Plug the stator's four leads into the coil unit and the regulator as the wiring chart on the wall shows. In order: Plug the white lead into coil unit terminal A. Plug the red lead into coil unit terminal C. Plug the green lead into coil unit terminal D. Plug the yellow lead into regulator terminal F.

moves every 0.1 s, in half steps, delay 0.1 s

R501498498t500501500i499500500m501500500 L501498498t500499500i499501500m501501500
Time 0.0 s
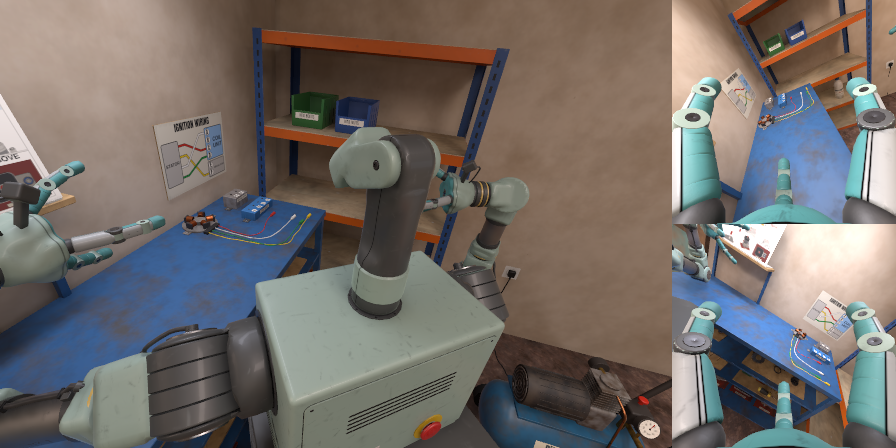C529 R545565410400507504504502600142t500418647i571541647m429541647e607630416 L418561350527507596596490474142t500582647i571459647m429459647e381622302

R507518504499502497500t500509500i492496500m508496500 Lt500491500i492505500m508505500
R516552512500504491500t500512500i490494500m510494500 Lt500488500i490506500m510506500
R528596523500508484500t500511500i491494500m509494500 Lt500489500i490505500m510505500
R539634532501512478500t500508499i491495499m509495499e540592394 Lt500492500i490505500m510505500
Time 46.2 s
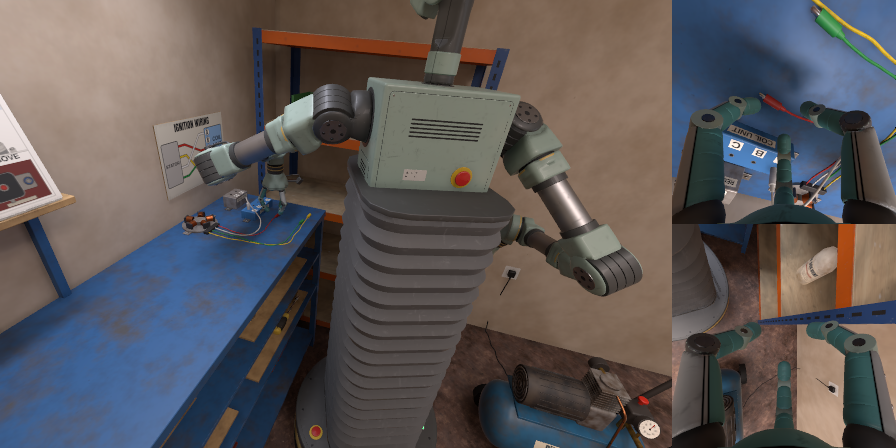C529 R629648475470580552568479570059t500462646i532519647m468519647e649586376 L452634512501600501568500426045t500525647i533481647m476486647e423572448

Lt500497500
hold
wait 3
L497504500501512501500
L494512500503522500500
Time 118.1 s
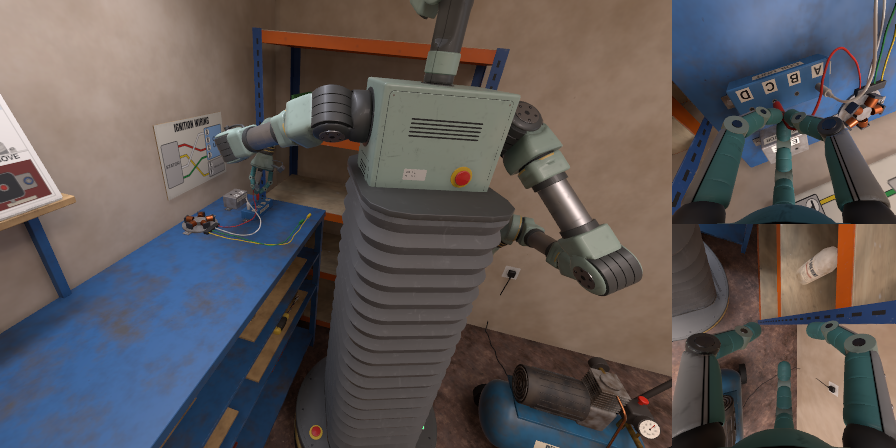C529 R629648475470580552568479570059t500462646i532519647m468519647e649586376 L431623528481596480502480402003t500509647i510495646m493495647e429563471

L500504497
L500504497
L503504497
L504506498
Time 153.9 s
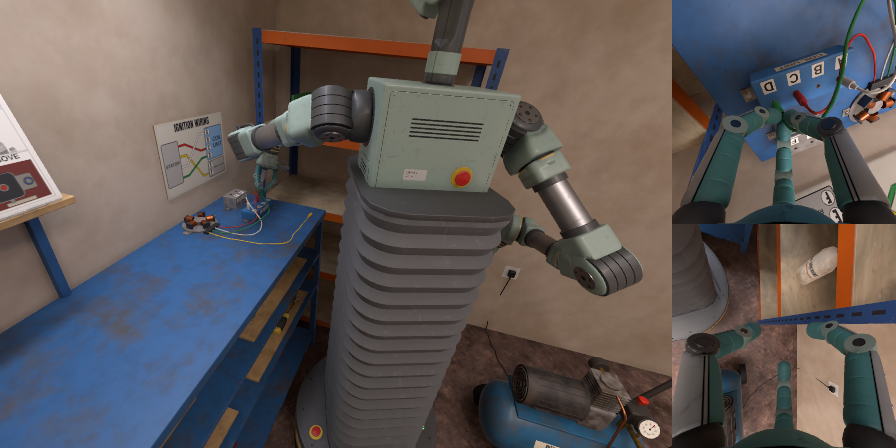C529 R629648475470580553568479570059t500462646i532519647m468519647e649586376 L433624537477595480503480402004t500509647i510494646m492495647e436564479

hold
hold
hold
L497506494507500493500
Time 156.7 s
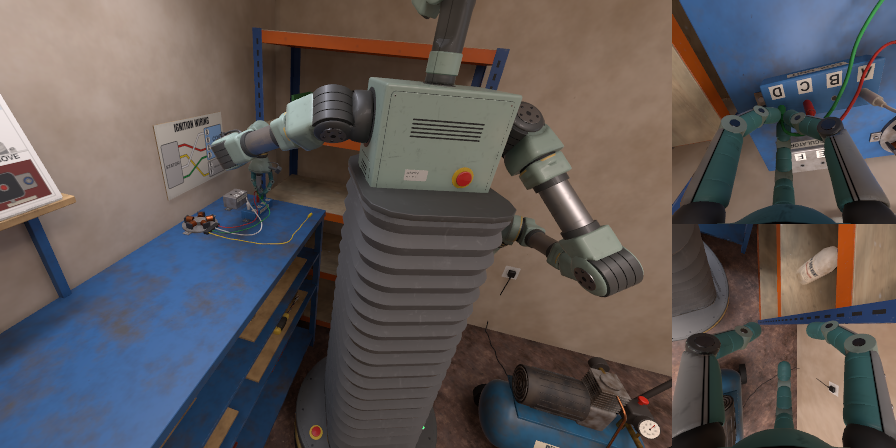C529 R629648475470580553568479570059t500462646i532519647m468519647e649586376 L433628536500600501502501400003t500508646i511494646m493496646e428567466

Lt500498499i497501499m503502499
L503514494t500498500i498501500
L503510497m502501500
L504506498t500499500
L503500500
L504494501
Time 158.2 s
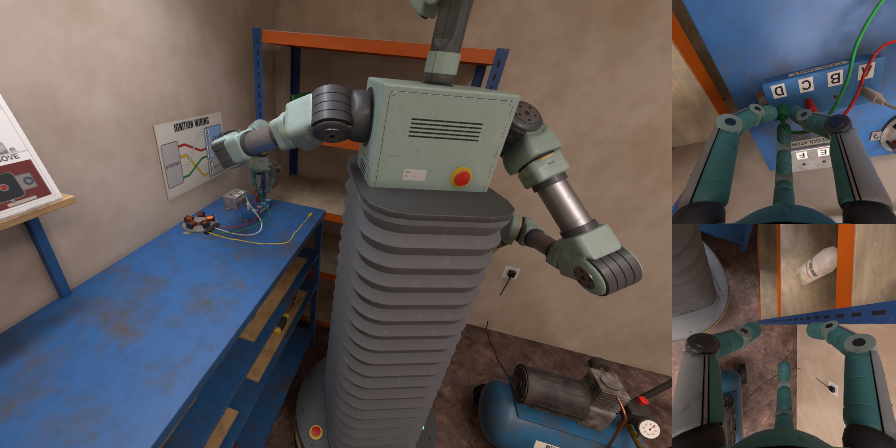C529 R629648475470580552568479570059t500462646i532519647m468519647e649586376 L433627537500600500501500400024t500521648i519489647m484491648e428566467

L526448511500498500500t500515498
L555434508500490500500t500508499
L585434500500480500500t500502500
L613458477500464500500t500499501
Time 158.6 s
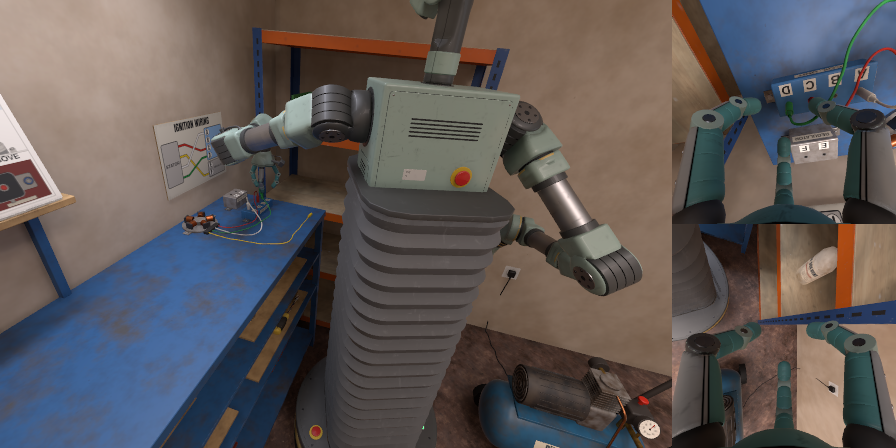C529 R629648475470580552568479570059t500462646i532519647m468519647e649586376 L437620538500600500503500400061t500540646i533481647m468481647e428564468

L625482453500450500500e496502493
L630504436501442499500t500499500
L631516426501436499500
L631520423501434499500
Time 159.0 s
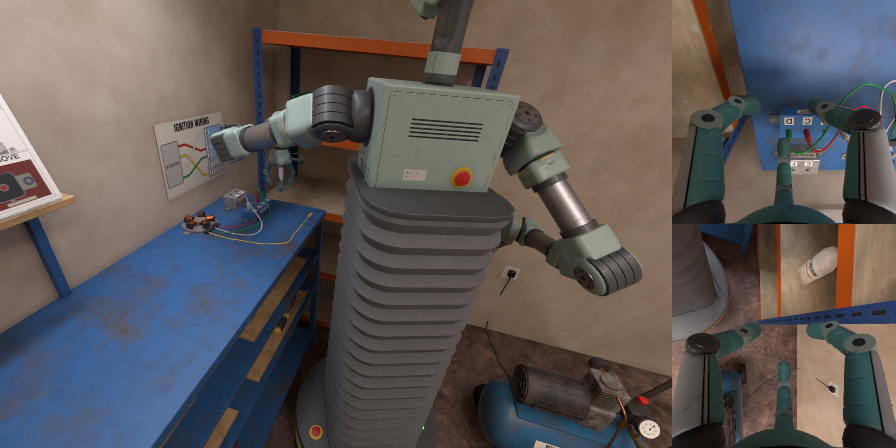C529 R629648475470580552568479570059t500462646i532519647m468519647e649586376 L455618532500600500527500404061t500539647i534481647m467481646e427563468

L629526424501434499500
L620546432501438499500
L604568439500442497500
L579576454500452497500e531556496
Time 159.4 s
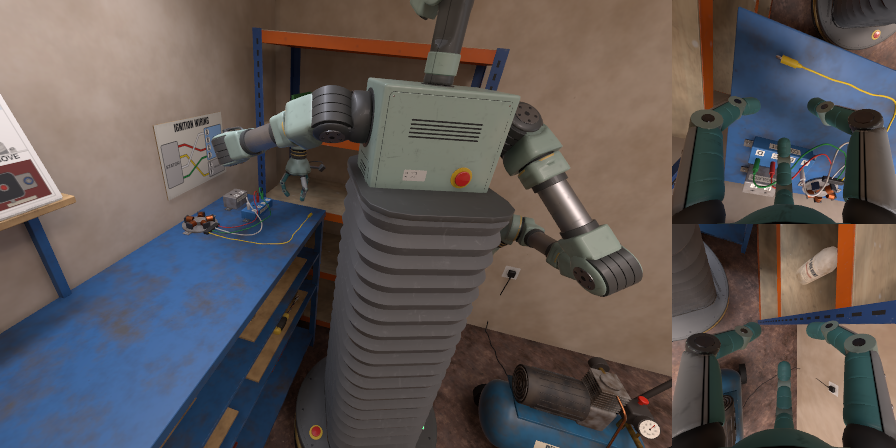C529 R629648475470580552568479570059t500462646i532519647m468519647e649586376 L474622522500600502556501417061t500539646i534481647m467481646e428565468

L557570466500464497500e529554492
L533548479
hold
L507510493500496500500
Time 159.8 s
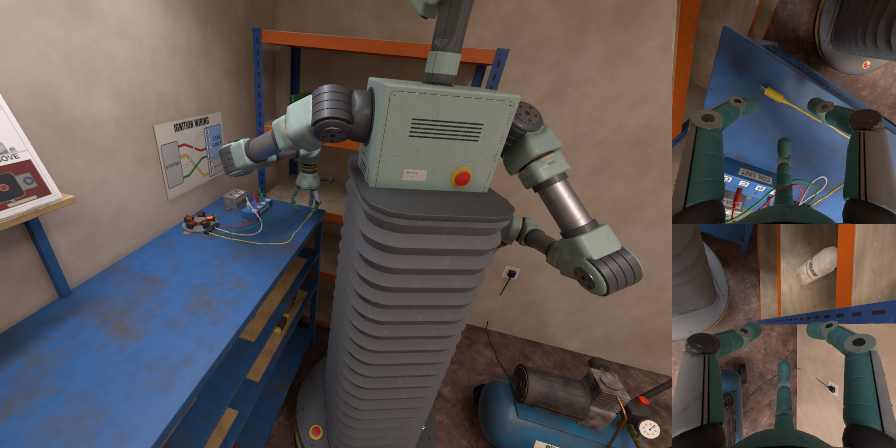C529 R629648475470580552568479570059t500462646i532519647m468519647e649586376 L482633517501600501571500429061t500539646i534481647m467481646e432573467

hold
hold
hold
Lt500491500m508505500
Lt500480500m516509500
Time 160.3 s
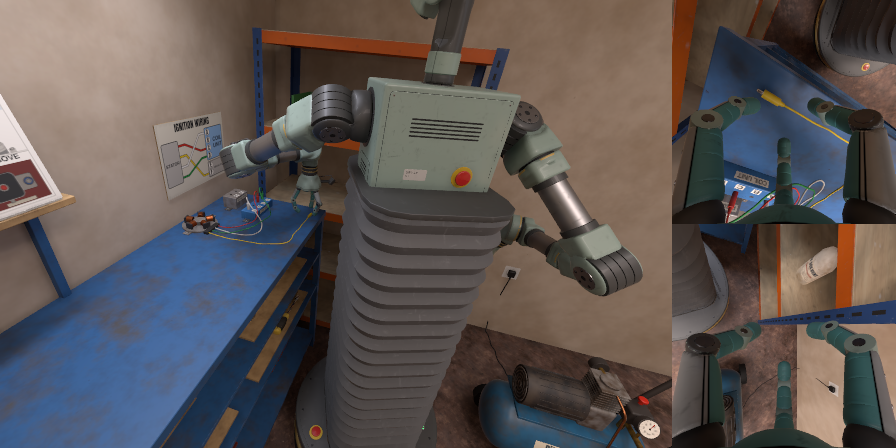C529 R629648475470580552568479570059t500462646i532519647m468519647e649586376 L483634517500600501571501430061t500539646i534481647m467481646e433574467

Lt500482500
hold
hold
Lm502501500
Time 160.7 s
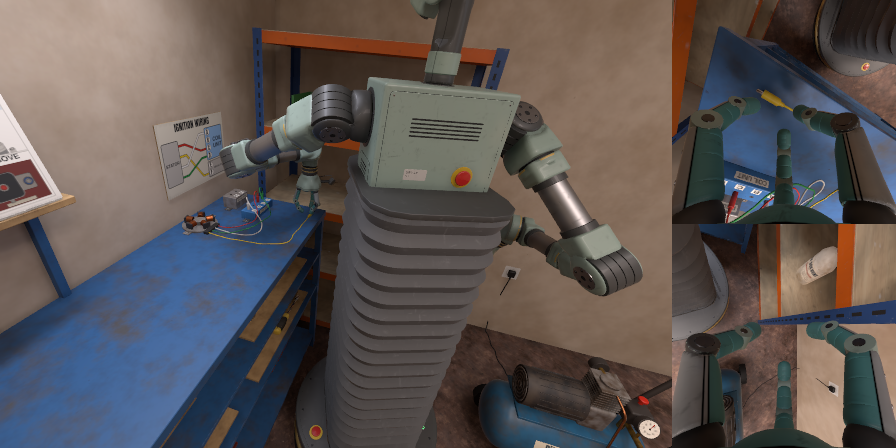C529 R629648475470580552568479570059t500462646i532519647m468519647e649586376 L483634516500600501571501430037t500520647i534481647m481489647e433574467

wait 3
L503504503501506501500
L506512505503512500500
L506520505503514500500
L504524504
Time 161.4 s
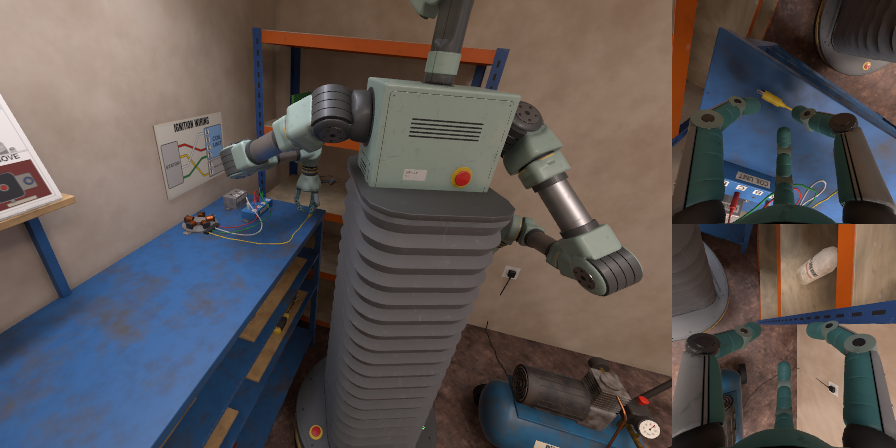C529 R629648475470580552568479570059t500462646i532519647m468519647e649586376 L483634517500600502570501429035t500519647i534481647m483490647e433574467

L501522501500504500500
L500520500
L500516500
L500514497
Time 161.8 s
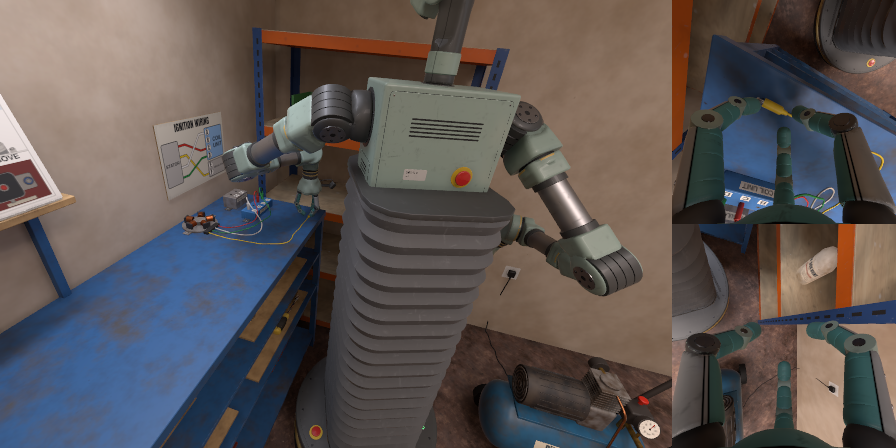C529 R629648475470580552568479570059t500462646i532519647m468519647e649586376 L484638518500600502567501426035t500519647i534481647m483490647e434576466

L501512499
L501510499
L501506499
hold
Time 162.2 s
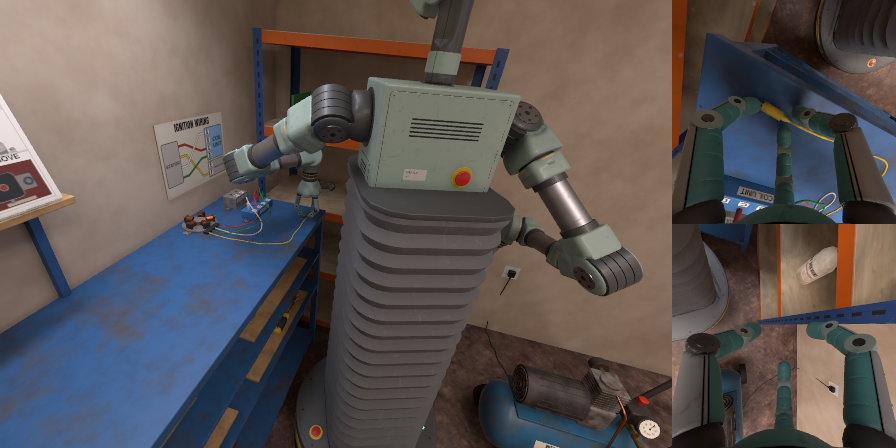C529 R629648475470580552568479570059t500462646i532519647m468519647e649586376 L484640518500600502567501426035t500519647i534480647m483490647e435578466

hold
hold
Lt500491500m508505500
hold
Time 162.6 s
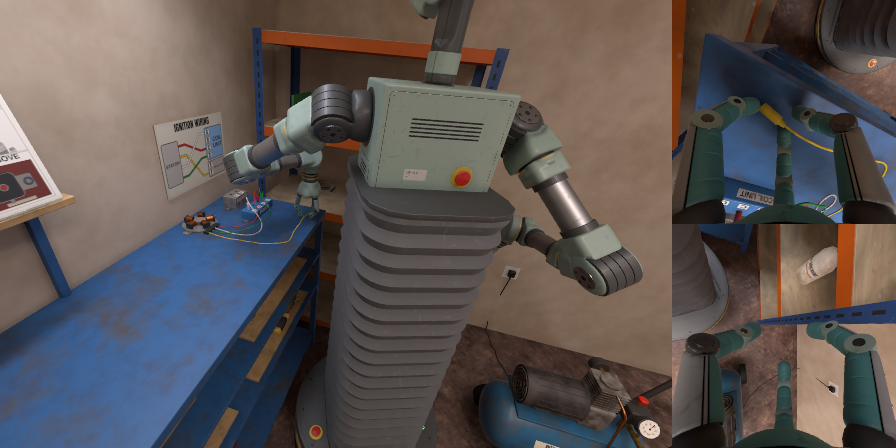C529 R629648475470580552568479570059t500462646i532519647m468519647e649586376 L484641518500600502567501426035t500519647i534480647m483490647e435578466

hold
hold
hold
hold
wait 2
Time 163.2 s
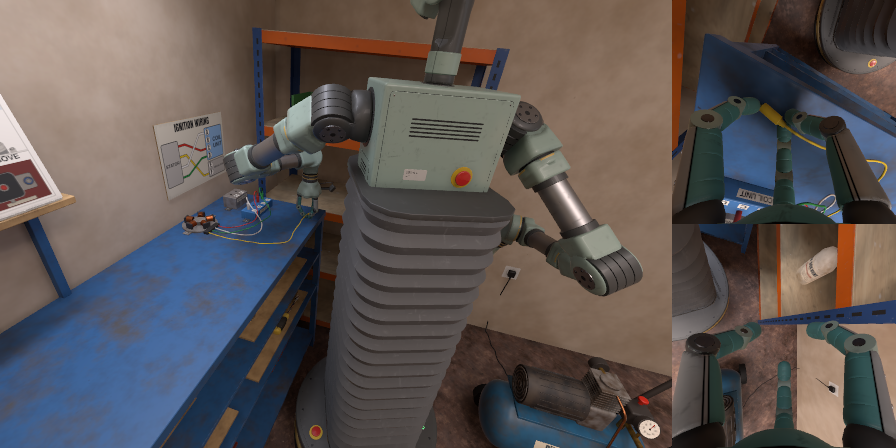C529 R629648475470580552568479570059t500462646i532519647m468519647e649586376 L484641518500600502567501426023t500510647i534480647m491495647e435578466

hold
L500494497507500498500
L498488496514500497500
L498482493527500492500
L497480492536500488500
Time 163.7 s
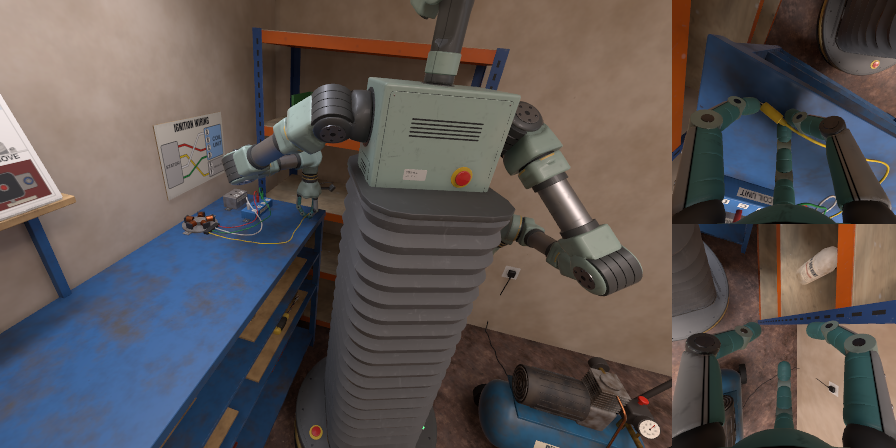C529 R629648476470580552568479570059t500462646i532519647m468519647e649586376 L484640518501600505567503426023t500510647i534480647m491495647e435578465

L497478492545500485500
L498480490548500485500
L498482490545500485500
L500486492539500488500
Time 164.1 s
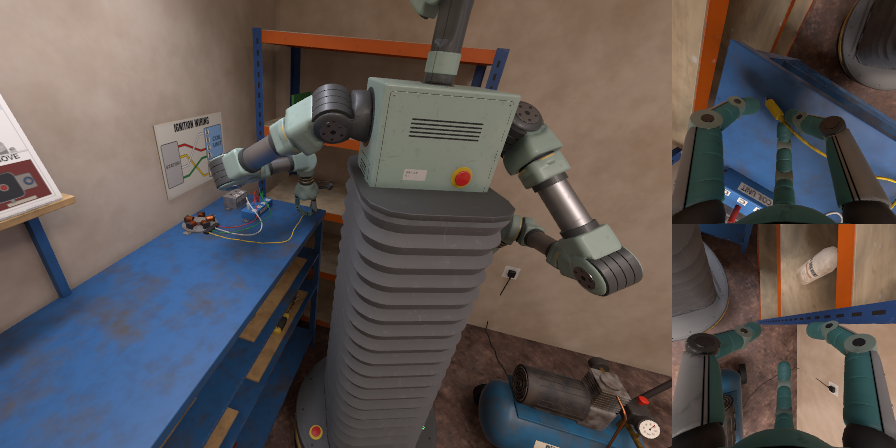C529 R629648475470580553568479570059t500462646i532519647m468519647e649586376 L483637517508596526568514428023t500510647i534480647m491495647e429578454

L500490494528502491500
L500494497
hold
L500498500503500500500
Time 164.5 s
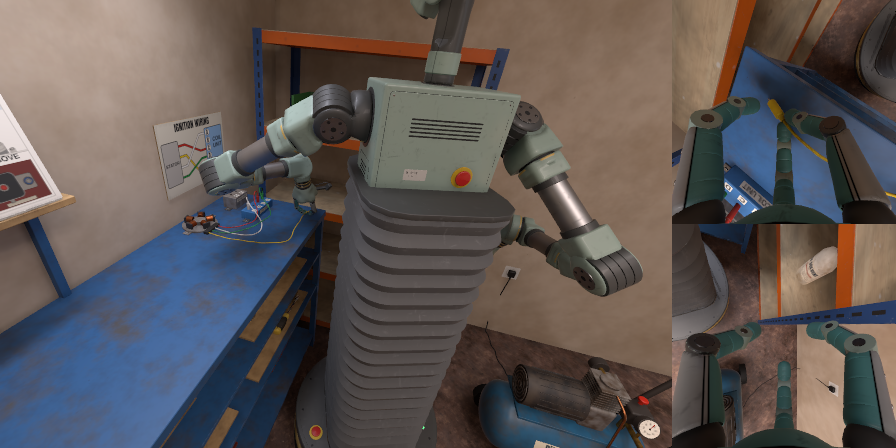C529 R629648475470580552568479570059t500462646i532519647m468519647e649586376 L483636517513591540568521430023t500510647i534480647m491495647e426578445

hold
hold
hold
Li491505500
Li484509501
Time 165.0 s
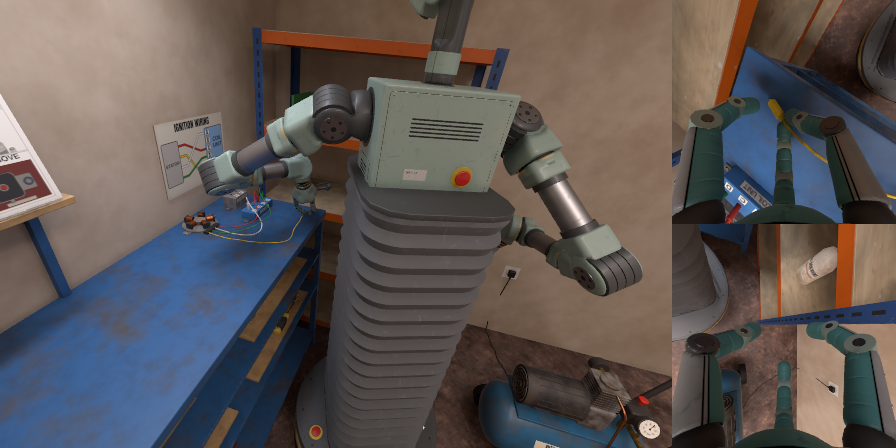C529 R629648475470580552568479570059t500462646i532519647m468519647e649586376 L483636517513591540568521430023t500510647i534480647m491495647e426578444

Li484509500
Li488507499
hold
hold
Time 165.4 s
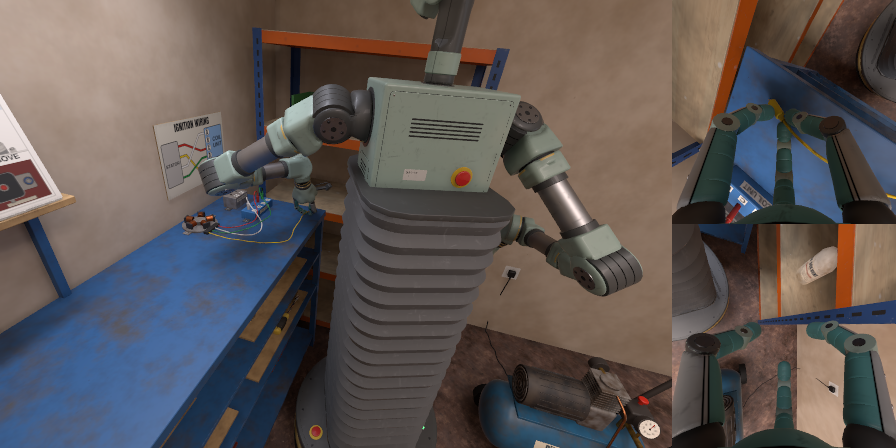C529 R629648475470580552568479570059t500462646i532519647m468519647e649586376 L483636517513591540568521430011t500510647i517490647m491495647e426578444

hold
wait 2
L490472502495508506500i496502500
L478446506488516510500
L462412514479526516500i496503500
